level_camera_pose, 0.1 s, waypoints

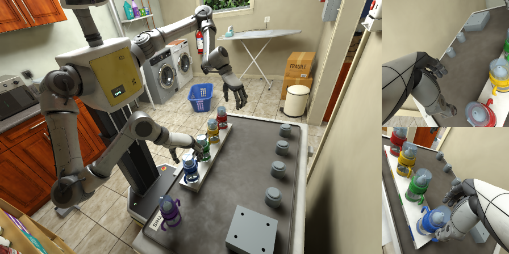R -94 498 471, 2 100 1, 99 -2 17, 66, tips 12 10 134, 25 92 136, 6 93 136, -11 91 131. L 138 451 758, 0 100 0, -52 0 85, 79, tips 11 -4 134, 25 -98 135, 7 -99 135, -12 -99 132. Base. Camera 658, -10 60 80, 99 16 0
R476625368502600501599498517066t500500500i500500500m500500500r500500500 L534613439500600500448500585079t500500500i500500500m500500500r500500500 B500500500

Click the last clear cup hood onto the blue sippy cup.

R477615362502600501598498518076t499494500i500506500m500506500r500507500 L534613440500600500447500585079i500499500
